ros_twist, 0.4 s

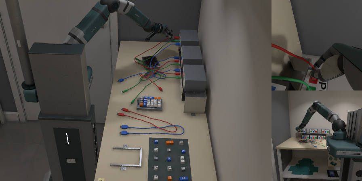R 571 -553 146, 3 -75 -66, 99 -7 12, 0, tips 14 39 124, 17 52 124, 6 45 63. Base. Camera -1397 -424 1184, 80 4 -60, 6 -100 0

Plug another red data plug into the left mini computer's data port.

twist: {linear: {x: 0.001, y: -0.011, z: -0.001}, angular: {x: 0.00, y: 0.00, z: 0.00}}
gripper: {position: 0.000}
thumb: {thumb_x: 0.000, thumb_y: -0.005, thumb_z: 0.002}
index: {index_x: -0.001, index_y: 0.004, index_z: 0.001}
middle: {middle_x: 0.000, middle_y: -0.001, middle_z: 0.006}
cmd_vel: {linear: {x: 0.000, y: 0.000}, angular: {z: 0.000}}
